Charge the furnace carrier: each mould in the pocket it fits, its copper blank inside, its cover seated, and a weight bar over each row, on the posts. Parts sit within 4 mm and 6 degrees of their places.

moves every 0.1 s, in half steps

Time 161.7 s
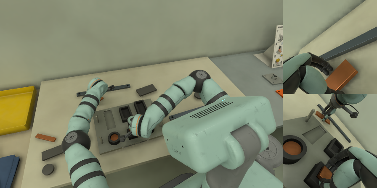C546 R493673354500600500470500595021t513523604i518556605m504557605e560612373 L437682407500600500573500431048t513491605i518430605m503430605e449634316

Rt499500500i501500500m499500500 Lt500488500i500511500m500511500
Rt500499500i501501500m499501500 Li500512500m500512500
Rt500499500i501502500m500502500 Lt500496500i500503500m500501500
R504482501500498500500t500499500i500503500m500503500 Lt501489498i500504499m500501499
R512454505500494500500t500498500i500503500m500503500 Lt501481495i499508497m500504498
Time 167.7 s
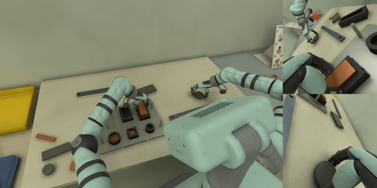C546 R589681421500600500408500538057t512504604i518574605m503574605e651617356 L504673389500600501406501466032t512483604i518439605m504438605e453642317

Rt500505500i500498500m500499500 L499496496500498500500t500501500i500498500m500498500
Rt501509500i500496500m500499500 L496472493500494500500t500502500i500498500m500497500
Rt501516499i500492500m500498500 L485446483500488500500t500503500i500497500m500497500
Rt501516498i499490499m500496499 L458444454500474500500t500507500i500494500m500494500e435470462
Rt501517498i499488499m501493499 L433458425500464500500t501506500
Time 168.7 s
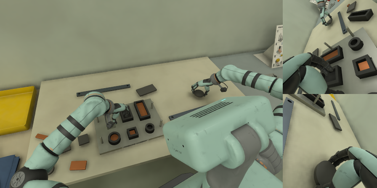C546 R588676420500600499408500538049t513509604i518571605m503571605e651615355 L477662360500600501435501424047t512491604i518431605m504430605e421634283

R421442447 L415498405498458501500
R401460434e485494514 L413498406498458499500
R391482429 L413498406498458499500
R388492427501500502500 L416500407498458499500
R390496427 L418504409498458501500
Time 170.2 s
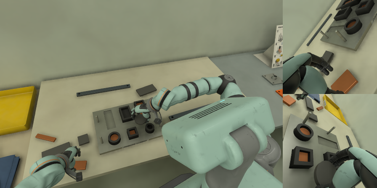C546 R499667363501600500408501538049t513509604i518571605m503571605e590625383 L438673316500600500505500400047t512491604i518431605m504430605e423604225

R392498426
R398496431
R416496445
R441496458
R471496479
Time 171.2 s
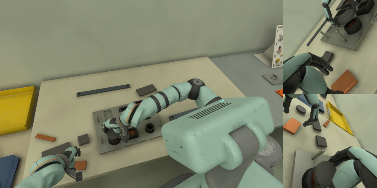C546 R472667346500600500408500538049t513509604i518571605m503571605e559624374 L438673317500600500505500400047t512491604i518431605m504430605e423604225

L504496499
L504496501
hold
hold
hold
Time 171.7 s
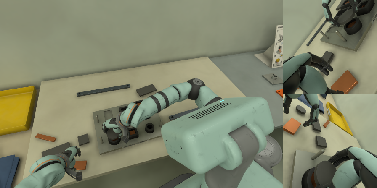C546 R472667346500600500408500538049t513509604i518571605m503571605e559625374 L438673317500600500505500400047t512491604i518431605m504430605e423604225

R504506499 L502508499
R506516498499500498500 L502520501
R504520499 L501526502498498501500
R502518499 L500528500
R504512499 L501524498500500500500
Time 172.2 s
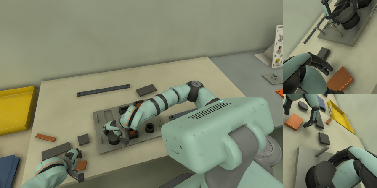C546 R472673346501600500408501538049t513509604i518571605m503571605e559627374 L438680317500600499505499400047t512491604i518431605m504430605e421609227

R504508499 L503518497
L504508499
hold
hold
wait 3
R504498501
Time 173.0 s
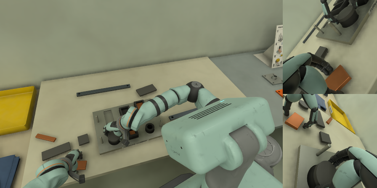C546 R472674346501600500408501538049t513509604i518571605m503571605e559628374 L438682317500600500505500400047t512491604i518431605m503431605e420611228

hold
hold
hold
Rt500508500i500494500m500497500 Lt500493500i500506500m500505500
Rt500501500i500500501m500499500 Lt500488500i500511500m500511500
Rt500499500i500501500m500501500 Li500511500m500512500
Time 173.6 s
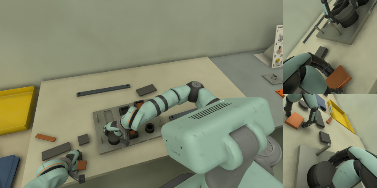C546 R473674346501600500408501538051t513508605i518572606m503572605e559628374 L438682317500600500505500400034t512484604i518437605m503437605e420611228

R504492501t500499500i500502500m500502500 Lt501496500i500502500m500501500
R509472510500504500500t500498500i500502500m500502500 Lt501492498i500503499m500499499
R516454527500508500500t500497500i500502500m500503500 Lt501486497i500507498m500500499
R532460562500516500500t500492500i500507500m500507500 Lm500502499
R548476597500522500500i500506500m500506500 L502496499t501485497i499512498m500507499
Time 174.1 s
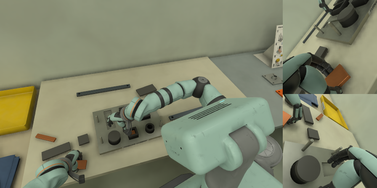C546 R477666357501600500412501547063t513502605i518578606m503577605e564624377 L438682317501600500505500400032t513481604i518437605m503436605e420611228

R554488612500526500500t500495500 L504476499500504500500
R555494613500526500500 L505450503500512500500
R557496613500526500500 L516422520499528502500
R557496613502526499500 L532406541501542502500
R554498612502526499500 L552424566500548500500
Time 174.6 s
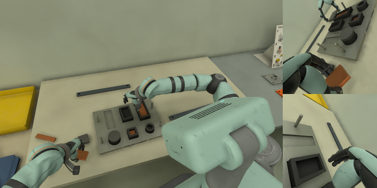C546 R492665388500600499426501567068t513499605i518580606m503580605e583623382 L442665324500600500481500402031t512482604i517439605m503438605e420609229

R554498612500528500500 L564452588499550498500e457596620
R555500613500528500500 L572476600499550498500
R555500613502526499500 L577488603502550499500
R556504611502526499500 L576494601502550501500
R554508603502524499500 L575496597502550501500
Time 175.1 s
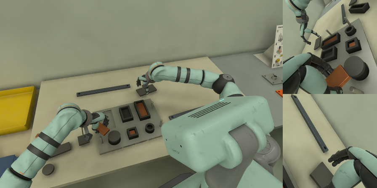C546 R507667420500600499445501584068t513499605i518580606m503580605e592624383 L462661352500600499437499422031t512482604i517439605m503438605e415631266

R540520578502520499500 L575496597502550499500
R526528547502514501500 L574498600502550499500
R512518521502508501500 L571506598502548501500
L567514591502546501500
L552526566504536499500
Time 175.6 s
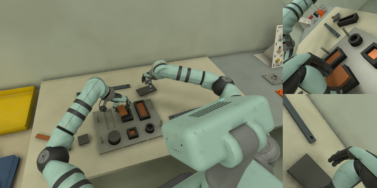C546 R512672430500600499453501588068t513499605i518580606m503580605e593627383 L481664378500600498409499459031t512482604i517439605m503438605e434636303

L532532539504526499500
L513520515
L501506502502502501500
hold
hold
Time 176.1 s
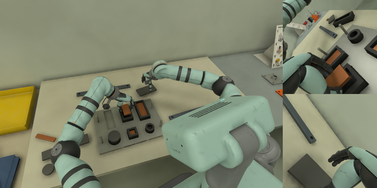C546 R511671430500600500453500588068t513499605i518580606m503580605e593627383 L484668382500600500406500467031t512482604i517439605m503438605e440639309

hold
R501498498
R501498496 L499494496
hold
R499496496
L499496498
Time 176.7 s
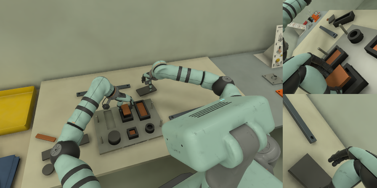C546 R511672430500600499453500588068t513499605i518580606m503580605e593628383 L483668382500600500406500467031t512482604i517439605m503438605e440639309

hold
hold
R501508498 L503504495t500484496i500510498m500505499
R501522496 L502510493502500499500
R499528496 L501512496
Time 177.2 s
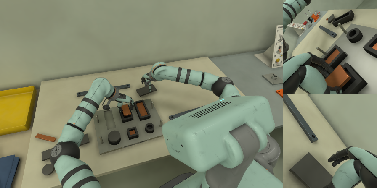C546 R511674430500600499453501588068t513499605i518580606m503580605e593629382 L484670382500600500406500467031t512482604i518439605m503438605e440640308

R499528498 L501512498
R501526498 L501508498
R501520498 L501504498
R501508496
L499498496
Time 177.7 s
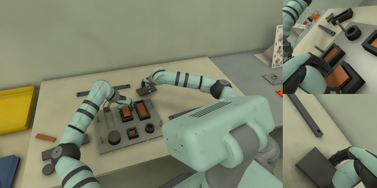C546 R511681430500600499453500588068t513499605i518580606m503580605e593632382 L484673382500600500406500467031t511482604i518439605m503438605e440642308

hold
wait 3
R499496498 Lt503484496m501505498
hold
hold
L501496496500498500500
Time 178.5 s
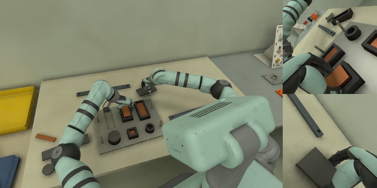C546 R511681430500600499453500588068t513499605i518580606m503580605e592632382 L484673382500600500406500467031t512482604i518438605m504438605e440642308

L500496494500496500500
L501496496500496500500
L501498496
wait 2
Rt500502500i500499500m501497500 Lt501488497i500508498m500504499
Rt500508500i500494500m501492500 Lt500496500i500503500m500501500
